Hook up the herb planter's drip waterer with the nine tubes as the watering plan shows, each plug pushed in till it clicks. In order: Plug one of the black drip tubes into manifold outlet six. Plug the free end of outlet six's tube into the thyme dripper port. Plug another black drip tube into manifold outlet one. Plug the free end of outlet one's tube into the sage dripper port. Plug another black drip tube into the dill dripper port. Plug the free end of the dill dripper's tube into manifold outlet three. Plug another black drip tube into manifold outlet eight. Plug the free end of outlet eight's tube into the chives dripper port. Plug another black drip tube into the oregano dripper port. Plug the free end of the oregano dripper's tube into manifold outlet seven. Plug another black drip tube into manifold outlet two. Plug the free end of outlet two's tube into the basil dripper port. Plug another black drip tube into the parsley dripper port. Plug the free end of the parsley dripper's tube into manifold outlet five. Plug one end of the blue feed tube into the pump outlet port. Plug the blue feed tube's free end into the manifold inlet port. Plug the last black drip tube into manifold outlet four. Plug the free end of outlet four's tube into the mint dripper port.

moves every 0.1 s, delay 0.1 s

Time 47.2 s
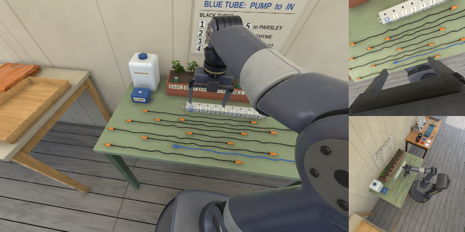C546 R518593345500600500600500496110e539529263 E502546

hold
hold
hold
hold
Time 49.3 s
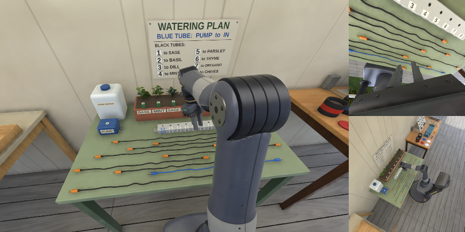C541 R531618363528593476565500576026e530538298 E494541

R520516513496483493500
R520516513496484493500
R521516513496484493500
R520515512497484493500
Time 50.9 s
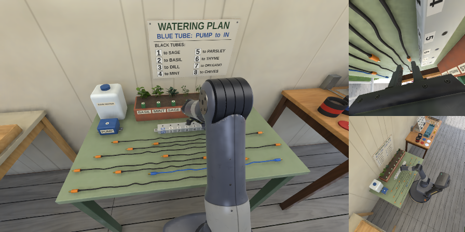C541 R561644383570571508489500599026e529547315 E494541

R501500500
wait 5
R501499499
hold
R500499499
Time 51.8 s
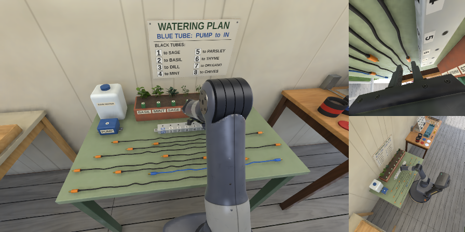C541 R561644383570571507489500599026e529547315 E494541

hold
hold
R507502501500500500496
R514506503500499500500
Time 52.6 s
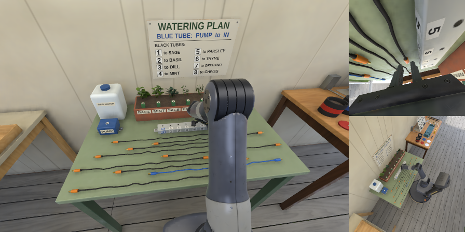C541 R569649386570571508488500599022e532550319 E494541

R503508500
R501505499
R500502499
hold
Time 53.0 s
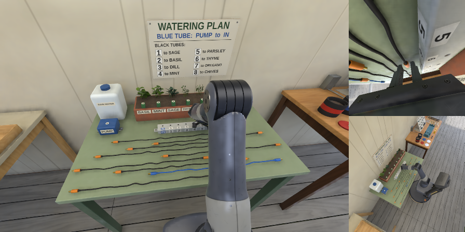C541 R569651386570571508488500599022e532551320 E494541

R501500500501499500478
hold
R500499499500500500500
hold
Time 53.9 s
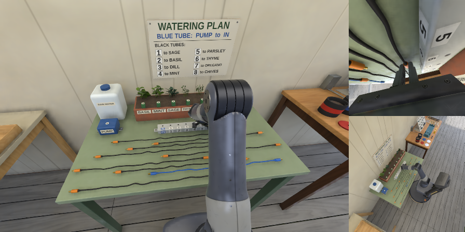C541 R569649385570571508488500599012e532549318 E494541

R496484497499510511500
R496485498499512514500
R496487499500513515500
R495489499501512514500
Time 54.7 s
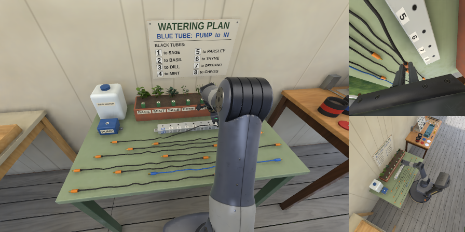C541 R564638384538592492522500598012e539546313 E494541

R494493499504513513500
R493493498504512514500
R492494498505512513500
R493495499506512513500
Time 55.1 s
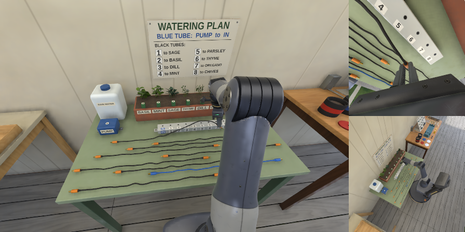C541 R561635384517598493540500592012e542544310 E494541

R493496499507512512500
R493495500507512512500
R492496501507512512500
R493497502508512511500
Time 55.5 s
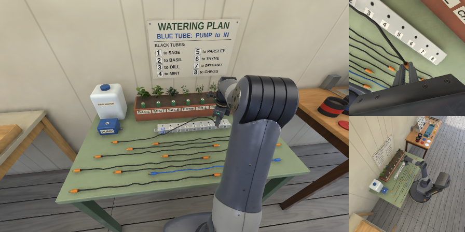C541 R558633384498600501556500583012e545542306 E494541

R494497502509512511500
R494498504510512510500
R495498506510513510500
R496499506510513510500
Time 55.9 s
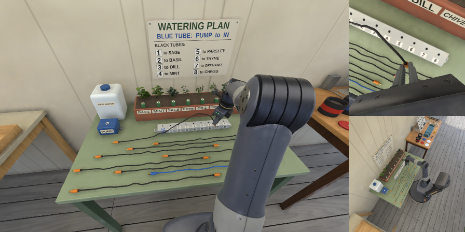C541 R555633386483597517571500571012e546539301 E494541

R498499507510512509500
R499500507511512508500
R499501507511512508500
R500501507512512507500
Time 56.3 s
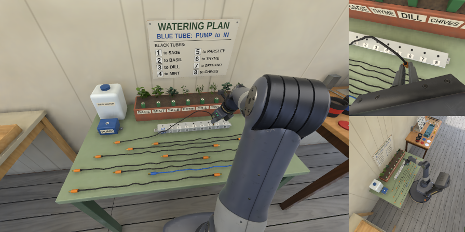C541 R554633389475590536583500556012e547538297 E494541

R499501507512512507500
R499501507513512506500
R499502508513512505500
R498503511511510505500
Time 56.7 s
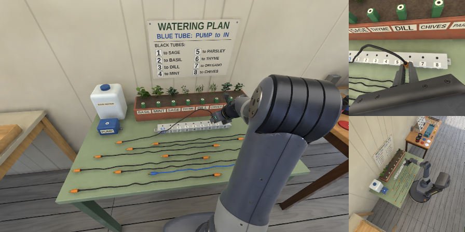C541 R554634393476579556592500540012e547537295 E494541

R497504515508508503500
R497504515504504501500
R497504512
R499503508
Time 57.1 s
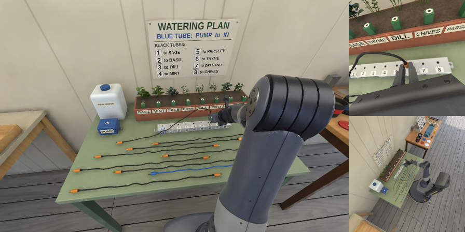C541 R552635399479572566595500531012e547538299 E494541

R499500504
R499500501
R500500500
hold
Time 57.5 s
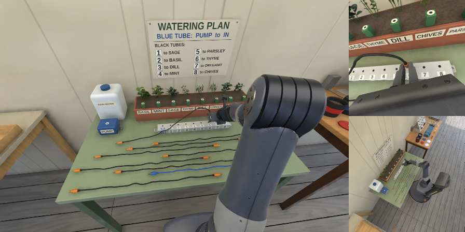C541 R552636401479572566595500531012e547539300 E494541

hold
hold
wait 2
R500503499501500501500
R501506500502500502500
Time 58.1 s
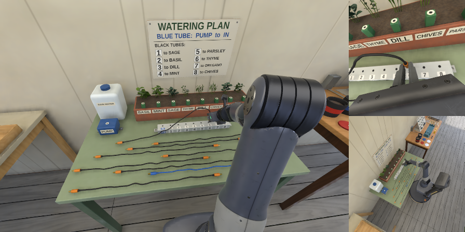C541 R552637401478572566595501531012e547539300 E494541

R502507500
R501506500501500501500
R501506499501500501500
R501507499
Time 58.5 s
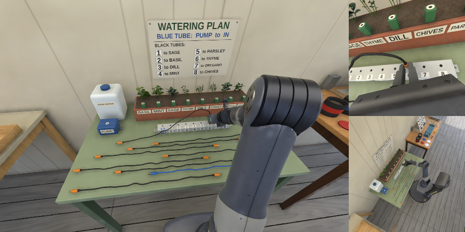C541 R552640401477570568595502531012e548540303 E494541

R500506500
R500504500
R500503500
hold
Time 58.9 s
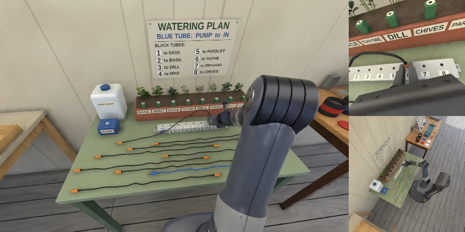C541 R553641401476569568595502531012e549541304 E494541

hold
R500505499
R500509499
R500510499
R500512499
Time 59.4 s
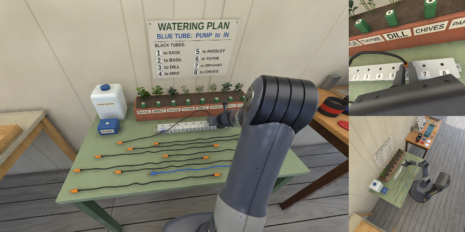C541 R553642401476569569595502531012e549541305 E494541

R500512499
hold
R500506500
R500503500
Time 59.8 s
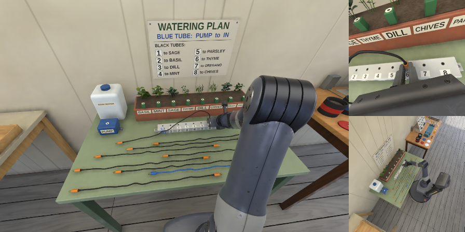C541 R553644401476568569595502531012e550542305 E494541

R500502500
hold
hold
R500501500
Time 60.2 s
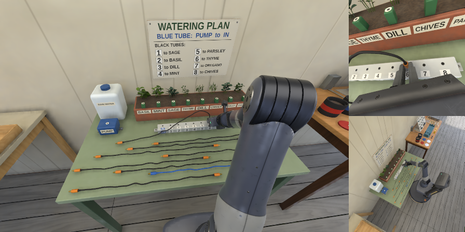C541 R553643401476569568595502531012e549542305 E494541

R500500499500500500514
hold
hold
hold
R501499499
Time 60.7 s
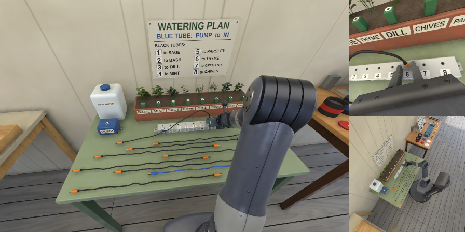C541 R553644401476569568595502531026e549542305 E494541

R502494494
R504488488
R506481481499501500500
R508476475497501499500
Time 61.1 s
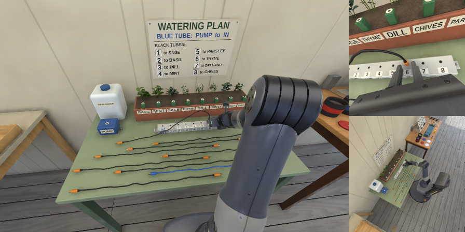C541 R554640397477570568595502531026e548539299 E494541

R507475472492503498500
R506478470486505497500
R502485471483506496500
R495492472483507495500
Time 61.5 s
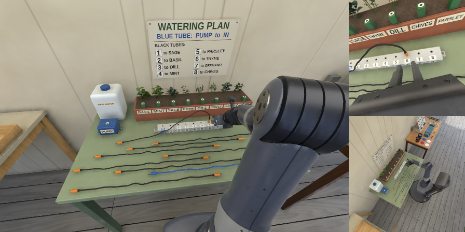C541 R557630385483579558597503525026e544533285 E494541

R482497478483508496500
R471500486482509497500
R466502492482509497500
R466503495484509498500
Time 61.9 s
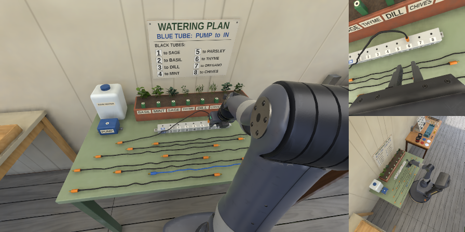C541 R548629377494593537599502512026e539533283 E494541

R466502497484510499500
R464502497484511500500
R464502497484511501500
R464502497485511501500
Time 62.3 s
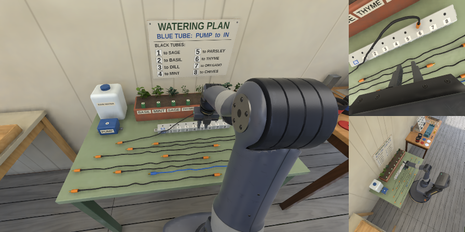C541 R532630375499599514600501496026e535535292 E494541

R465502498485511502500
R465502498486511503500
R465502498486512503500
R464502497487513504500
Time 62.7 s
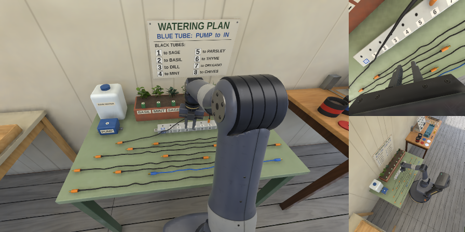C541 R516631374498600492598501478026e529540303 E494541

R465502497488514505500
R466502498488514505500
R466502498489514505500
R465502498489514506500
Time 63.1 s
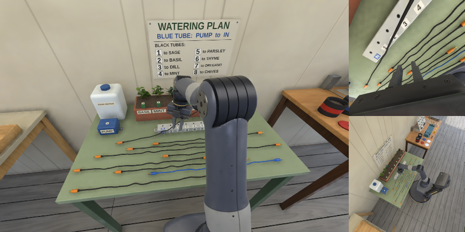C541 R500632373488596475591501458026e525546312 E494541

R465502498490514506500
R465503498491515506500
R465502498492516507500
R465502498492516507500
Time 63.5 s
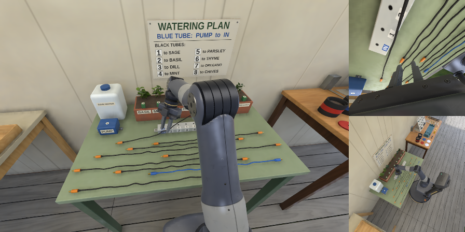C541 R484633372473590465579500439026e521550317 E494541

R466504498493516507500
R466505498494517507500
R467505498495517507500
R467506499496517508500
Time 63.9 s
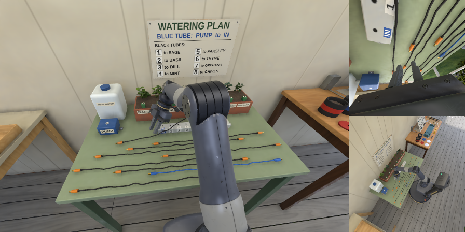C541 R469635372455582465561500421026e518552319 E494541

R468507498497517507500
R467508498497518507500
R468508499498518507500
R470508499498516506500
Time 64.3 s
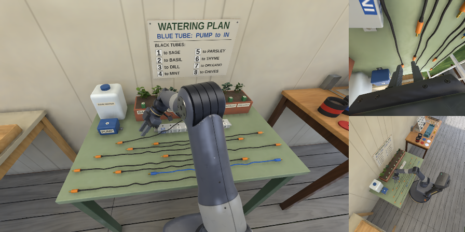C541 R454639371439575475538500408026e515552318 E494541

R474507498499513505500
R479506498500509503500
R486503499500505502500
R492502499
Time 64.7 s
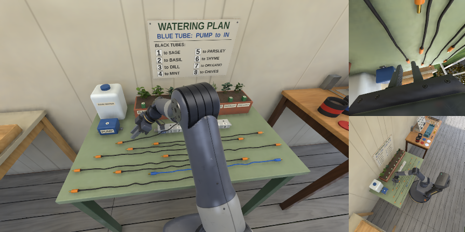C541 R443642371431571485522500402026e512552317 E494541

R497500499
hold
hold
hold
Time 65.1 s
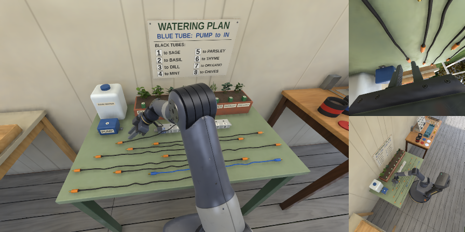C541 R441643371430570485521500402026e512552317 E494541

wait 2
R494502498500499500497
R486505496500498500500
R481507494500497499500
R479508493500497499500
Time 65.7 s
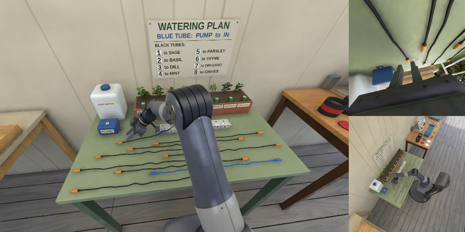C541 R436645369431571483524500403023e508554318 E494541

R479508494500497500500
R484509495
R490509496
R495509497
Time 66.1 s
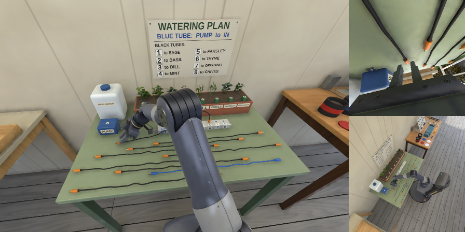C541 R428649367432571481526499404023e503558319 E494541

R499507499
R501505499
hold
hold
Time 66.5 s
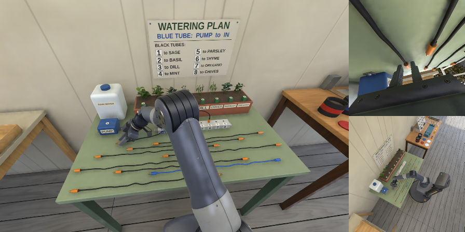C541 R428652367432571481526500404023e503559320 E494541

hold
R501499500501500500478
hold
hold
hold
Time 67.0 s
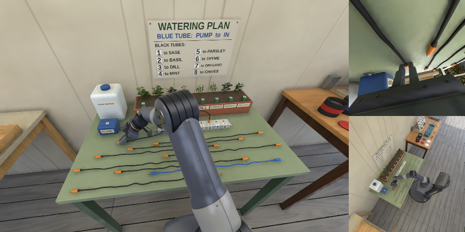C541 R428652367432571482526500404012e503559320 E494541

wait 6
R501498499
hold
hold
hold
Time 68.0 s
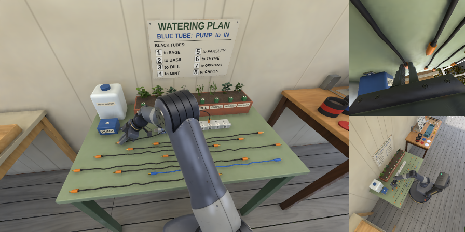C541 R428652367432571482526500404012e503559320 E494541

R505492499
R508483500
R512473502501497495500
R516466503503493490500
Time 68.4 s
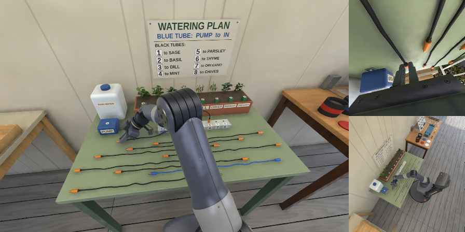C541 R431645367434573481528500404012e505556318 E494541

R521460504505491487500
R525460506505491486500
R530462508506490485500
R534467510507490485500
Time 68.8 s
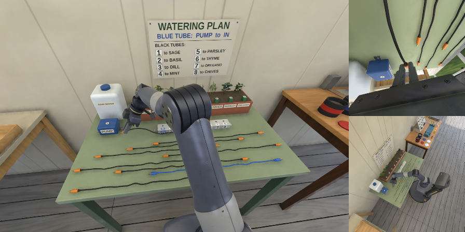C541 R441628370454586480541501409012e508550313 E494541

R536475511507490486500
R539480513507490486500
R542484514508490485500
R542487514509490486500
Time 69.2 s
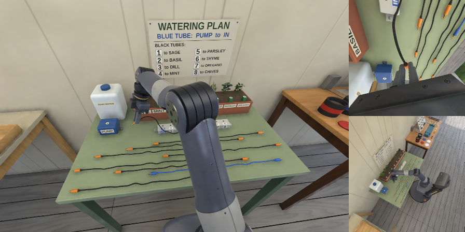C541 R458619376476596485554500416012e511548311 E494541

R541488513509490487500
R541489513509490487500
R542489513511490487500
R541489512511490487500
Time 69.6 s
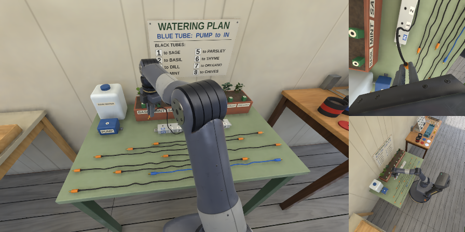C541 R476614382497600498566500425012e515545308 E494541

R541488512511490488500
R542489513512490488500
R541489512512491489500
R541489512512490490500
